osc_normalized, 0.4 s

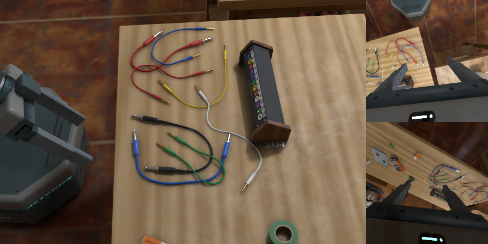R 566 -490 1091, 60 2 -80, -33 92 -23, 101. L 685 118 1128, 0 0 -100, 0 100 0, 128. Camera 791 -904 1778, -4 55 -83, 100 5 -2

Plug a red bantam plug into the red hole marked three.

[0.007, -0.022, -0.084, -0.100, -0.228, 0.125, -0.58, 0.002, 0.001, -0.001, 0.000, 0.000, 0.000, -1.00]
